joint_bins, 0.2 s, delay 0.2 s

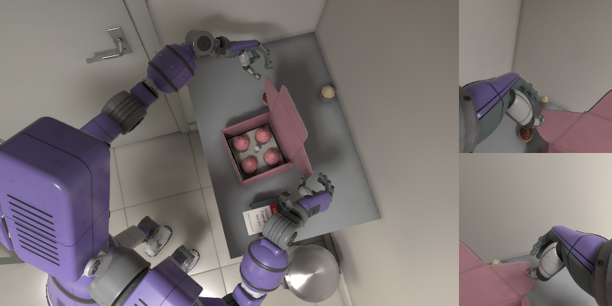R joints 22 30 4 123 14 -71 85, 525 -293 241, 63 44 -64, 57 -82 0, 29, tips 15 25 125, 24 68 126, 6 69 125, -10 40 66. L joints 77 6 -19 38 64 -55 10, 706 29 242, -4 -76 -65, -100 5 0, 30, tips 15 -24 124, 24 -69 125, 6 -70 125, -10 -40 66. Torso joints 500. Base. Camera 230 -224 1250, 20 16 -97, 63 -78 0

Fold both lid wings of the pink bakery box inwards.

132 123 122 123 121 130 129 35 128 129 128 128 125 128 128 125 128 128 128 128 123 126 126 134 124 131 133 46 128 126 128 128 130 128 128 130 128 128 128 128 128 128 128 128
